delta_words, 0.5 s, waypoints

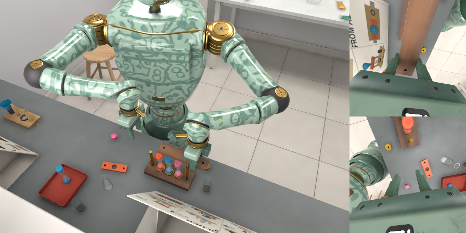R -172 823 644, 0 100 -1, -41 -1 -91, 42. L 61 835 516, 2 100 0, 44 -1 90, 43. Base. Camera 1002, -2 75 66, 100 2 0

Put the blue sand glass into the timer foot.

R left 12 away 9 tipaway 0 L left 55 down 6 away 17 tipaway 0 close 10 B500500500
